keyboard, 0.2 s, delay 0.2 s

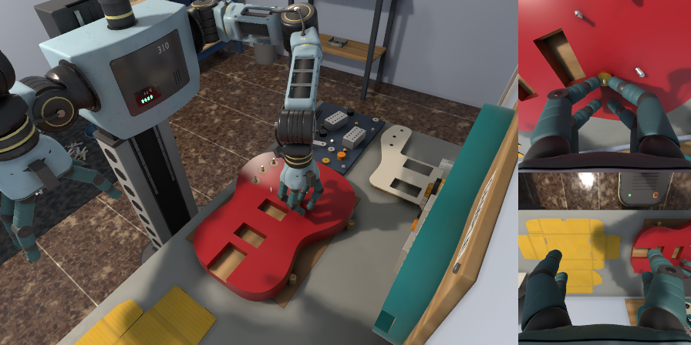R -305 363 297, 0 100 0, 60 0 80, 112, tips 19 -66 131, 19 66 131, -19 66 131, -19 -66 131. L 56 619 509, 4 100 -7, 84 0 54, 9, tips 19 12 131, 19 -13 131, -19 -12 131, -19 12 131. Base. Camera 684, -5 71 71, 100 7 0

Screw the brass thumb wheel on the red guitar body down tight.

L> a4 s1 e12 x9 thumb 0 -2 -1 index 0 2 0 middle 0 2 0 ring 0 -2 0
